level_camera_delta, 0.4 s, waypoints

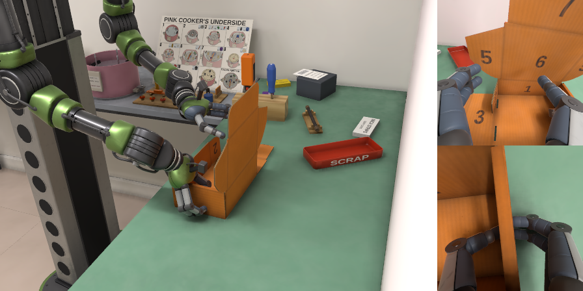R -72 685 913, 42 88 -23, -45 -1 -89, 4, tips 0 -11 128, 12 10 130, -12 10 131. L 5 537 1084, 83 28 -49, -50 -4 -87, 96, tips 0 57 145, 12 -56 146, -12 -56 146. Base. Camera 696, -2 48 88, 100 5 0

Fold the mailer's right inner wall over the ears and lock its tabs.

R499510501499499497496t500506496i500492496m500493496 L469508593523492544504t500502500i500498500m500498500 B500500500
